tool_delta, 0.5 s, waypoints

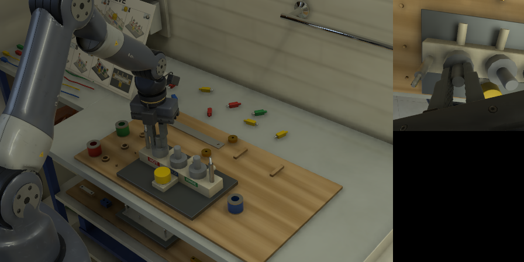R -161 909 1264, 0 100 0, 95 0 -32, 17. Base. Camera 1768, -4 57 82, 100 7 0

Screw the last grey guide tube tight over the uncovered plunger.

R500499500500500500515 B500500500
